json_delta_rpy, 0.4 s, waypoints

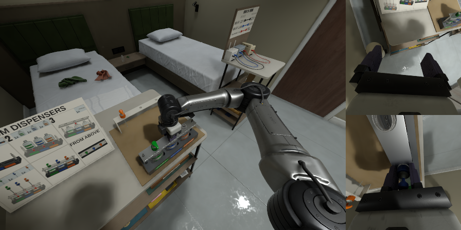R 435 -296 136, 0 0 -100, -97 24 0, 28. L 335 399 327, 61 -48 -63, -57 -82 7, 94. Base. Head -49 47. Camera 212 -60 623, 44 -51 -74, -76 -66 0

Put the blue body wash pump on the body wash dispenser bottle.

{"right": {"position": {"x": -0.2, "y": -0.3, "z": 1.0}, "rotation": {"roll": -0.2, "pitch": 0.1, "yaw": -1.9}, "grip": 0.72}, "left": {"position": {"x": 0.1, "y": -0.1, "z": 0.1}}, "base": {"forward": -0.1, "left": -0.2, "turn_left": 0.0}}
